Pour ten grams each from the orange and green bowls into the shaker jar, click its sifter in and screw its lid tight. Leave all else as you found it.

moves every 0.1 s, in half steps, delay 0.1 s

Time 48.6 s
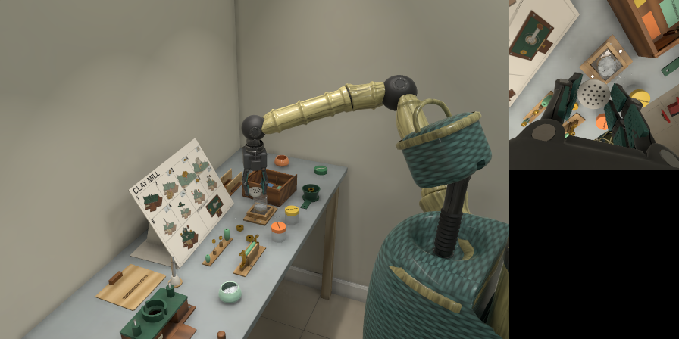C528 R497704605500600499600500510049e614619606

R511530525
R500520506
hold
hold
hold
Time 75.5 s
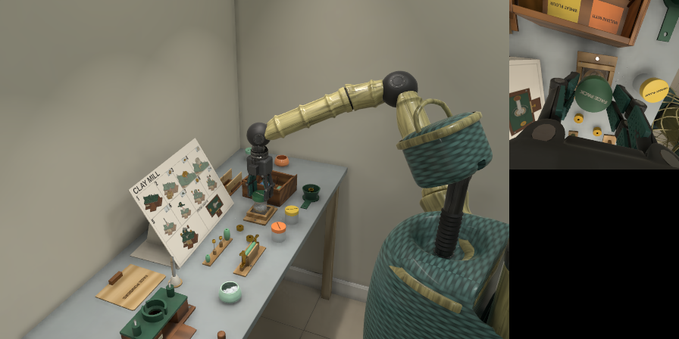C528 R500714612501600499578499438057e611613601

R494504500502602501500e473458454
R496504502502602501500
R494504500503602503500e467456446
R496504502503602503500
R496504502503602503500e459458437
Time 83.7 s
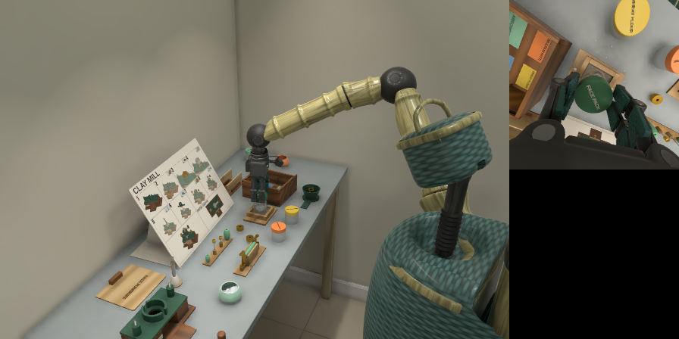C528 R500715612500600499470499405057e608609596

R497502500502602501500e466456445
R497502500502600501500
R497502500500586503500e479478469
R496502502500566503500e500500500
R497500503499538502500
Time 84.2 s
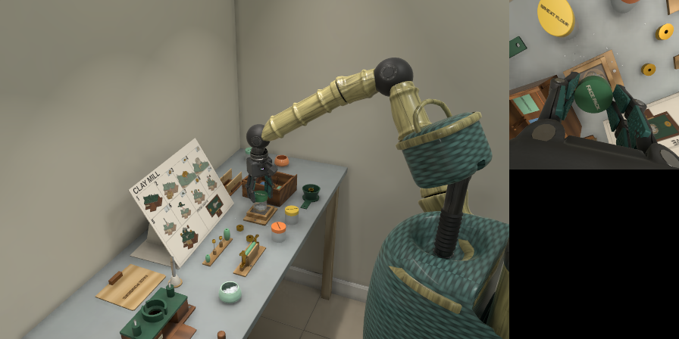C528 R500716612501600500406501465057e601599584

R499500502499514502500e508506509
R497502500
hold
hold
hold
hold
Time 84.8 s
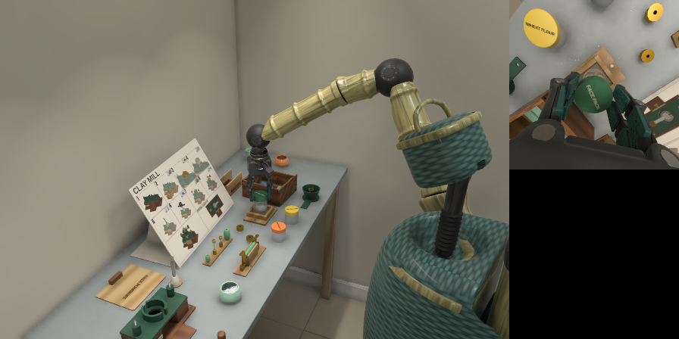C528 R500715612501600500402501482057e601600586

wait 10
R497502500500500503511
hold
hold
hold
R500498497500496500500
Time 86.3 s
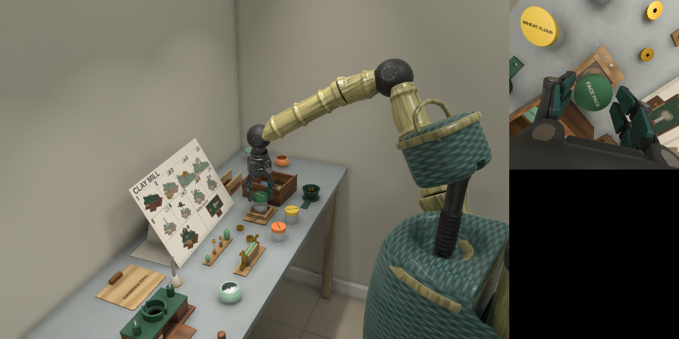C528 R500716613500600500402500482068e602600586

R498498499500478500500
R500500500501454498500
R502500501501426498500
R500500500500406500500
R500500500500398500500e530542549
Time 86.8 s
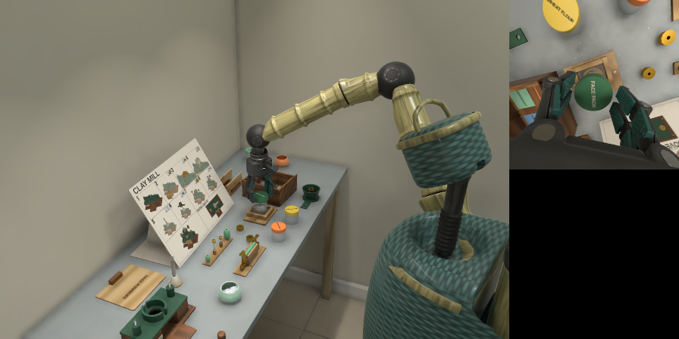C528 R500716612500600500418500443068e605604591

R500500500500398500500
R500500497500412500500
R498500499500434500500
R500500500500462500500
hold
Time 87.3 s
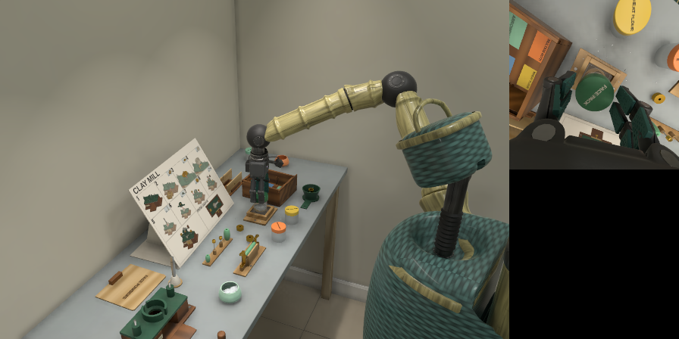C528 R500716612500600500481500402068e611614602

hold
R498500499500502500472
hold
R501500498
hold
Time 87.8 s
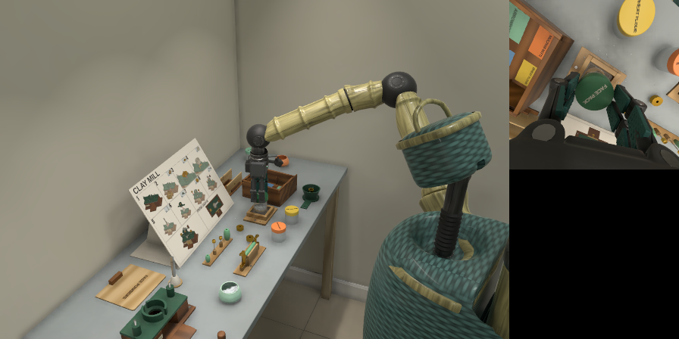C528 R500716612500600500483500401057e611615602

R500500500500502500500
R500500500500520500500
R500500500500542500500e488478480
R500500500500568500500
R500500500500588500500
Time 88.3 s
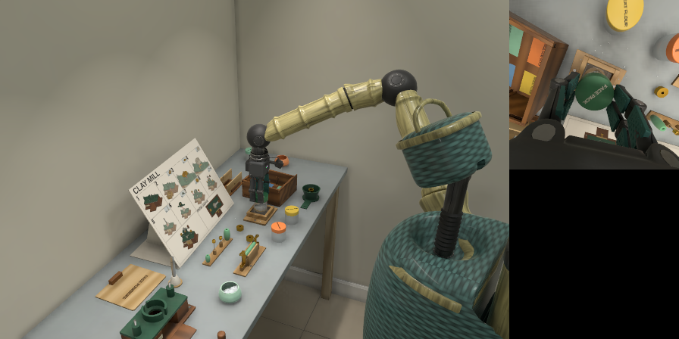C528 R500716612500600500463500407057e611613601

R500500497500596500500
R500500497500596500500e470458451
R498500499500598500500
R498500499499598502500
R498500499499598502500e465462445
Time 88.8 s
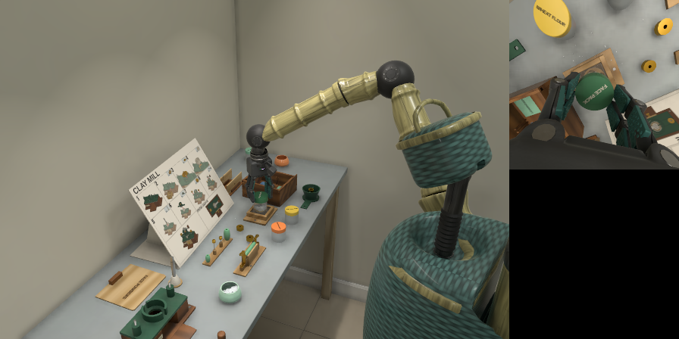C528 R500716613501600500404501471057e604602589

R497500497500598503500
R496500499502588501500e480480468
R496500502502570501500e498498499
R497500503500546503500
hold
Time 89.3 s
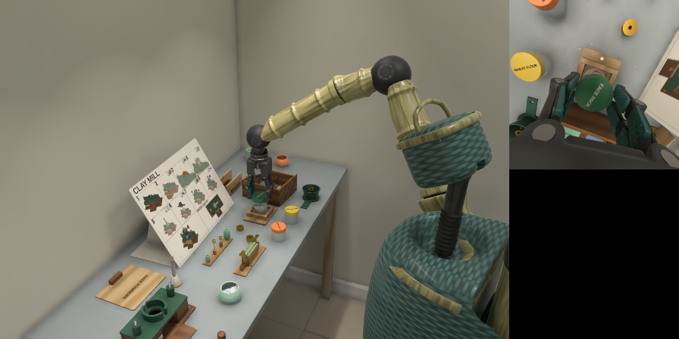C528 R500716612501600500408501540057e598597580

hold
hold
hold
hold
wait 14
R496500502499508502523
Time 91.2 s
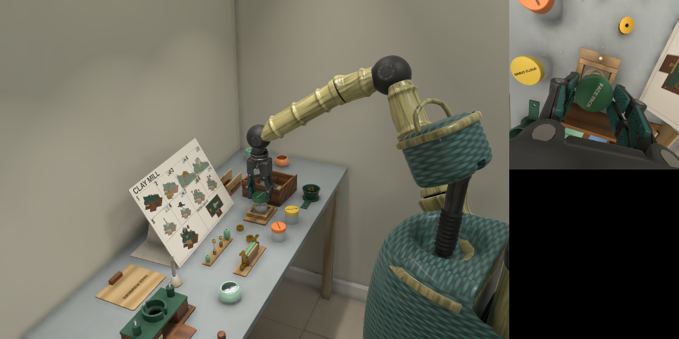C528 R500716612501600500409501542057e598597580

hold
hold
hold
R501492498e509502505
R500476500e524506515
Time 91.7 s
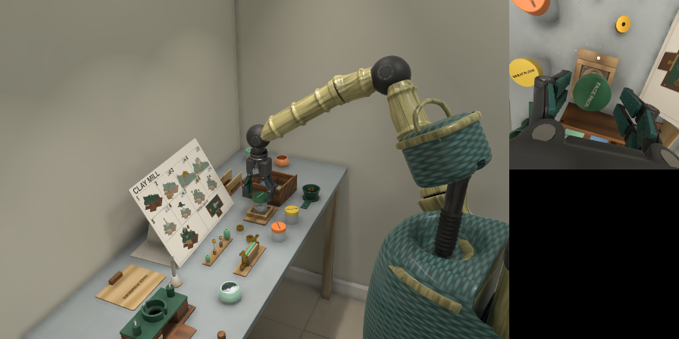C528 R500716612500600500411500545080e598597581

R504454498e543508526
R510426495e557504525
R519410490e560490509
R533410483e570490510
R538424480e570492510
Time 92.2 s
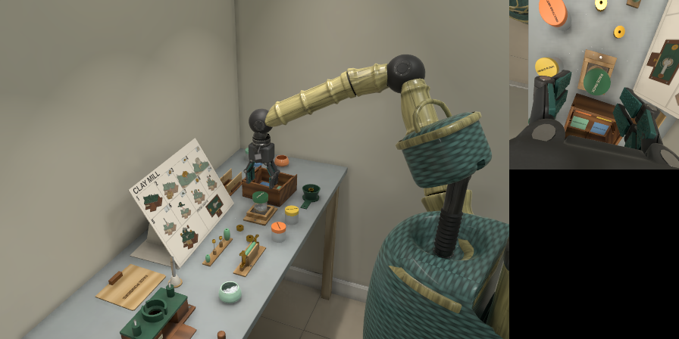C528 R503699611500600500411500545080e609597585

R533446486e550492500
R521468491e526490494
R506486492e511496496
hold
hold
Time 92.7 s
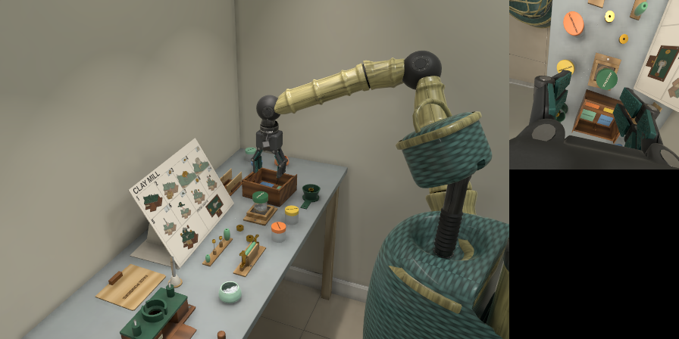C528 R509688608500600500411500545080e621595585

R500500500
hold
hold
hold
hold
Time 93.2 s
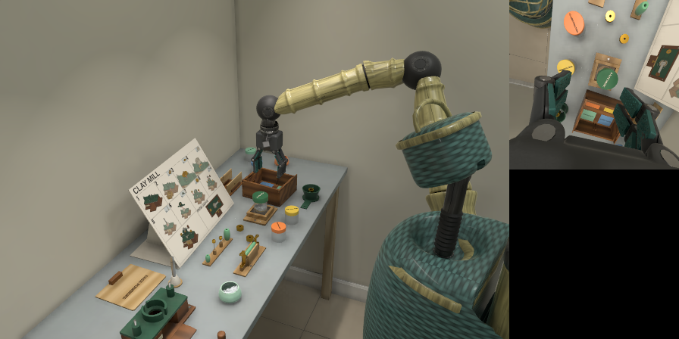C528 R509688608500600500411500545080e621595585

hold
hold
hold
hold
hold
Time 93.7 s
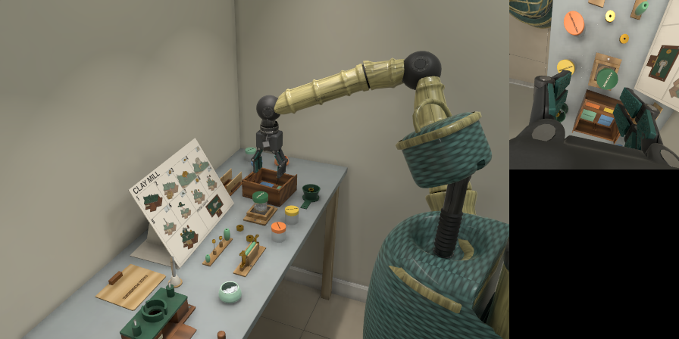C528 R509688608500600500411500545080e621595585

done
